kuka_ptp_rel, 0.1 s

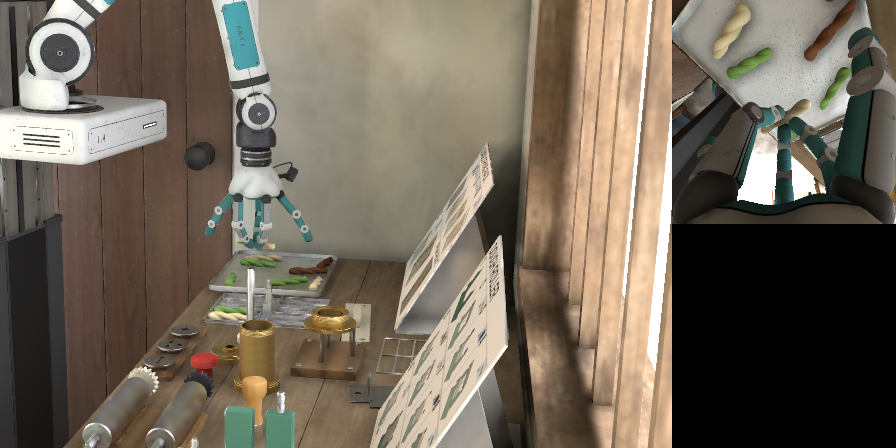R joints -30 33 134 0 13 109, 368 179 898, 0 0 -100, 19 -98 0, 11, tips 0 -13 147, 98 -31 141, 8 12 147, -8 11 146, -98 -32 140. Torso joints 794. Base. Camera 1112 -1691 1423, -29 93 -24, 95 30 2

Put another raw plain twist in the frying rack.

PTP_REL {A1 1.19, A2 -0.37, A3 0.34, A4 0.27, A5 0.00, A6 -8.06}
GRIP(0.4)
